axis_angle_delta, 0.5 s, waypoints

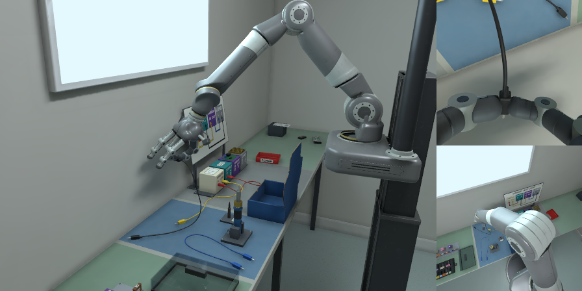R 695 184 1045, 42 8 -90, 39 88 26, 5, tips 0 -20 157, 30 94 177, 0 8 160, -30 94 177. Base. Camera 135 1336 1506, 31 -90 -30, -94 -33 2

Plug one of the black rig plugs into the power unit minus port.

position: -1.7 -10.1 7.1; rotation: -0.02 -0.23 0.97 2.5; gripper: 0.0; thumb: 0.0 2.2 -1.4; index: 0.0 0.0 0.0; middle: 0.0 -3.4 -2.8; ring: 0.0 0.0 -0.1
base: 0.0 0.0 0.0
